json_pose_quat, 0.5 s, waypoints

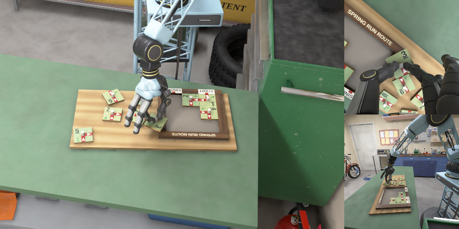R 746 -131 92, 26 11 -96, 51 -86 3, 8, tips 0 -18 176, 30 106 170, 0 14 178, -30 106 170. Base. Camera 1871 -283 1320, -67 13 -73, 11 99 7
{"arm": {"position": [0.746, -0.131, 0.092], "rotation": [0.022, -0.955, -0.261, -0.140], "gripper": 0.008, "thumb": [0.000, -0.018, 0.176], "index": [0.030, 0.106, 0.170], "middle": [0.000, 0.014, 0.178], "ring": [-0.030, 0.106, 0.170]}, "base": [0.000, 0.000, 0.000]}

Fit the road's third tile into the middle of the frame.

{"arm": {"position": [0.709, -0.055, 0.092], "rotation": [-0.017, -0.990, 0.004, -0.141], "gripper": 0.000, "thumb": [0.000, -0.013, 0.174], "index": [0.030, 0.096, 0.176], "middle": [0.000, 0.004, 0.174], "ring": [-0.030, 0.096, 0.176]}}
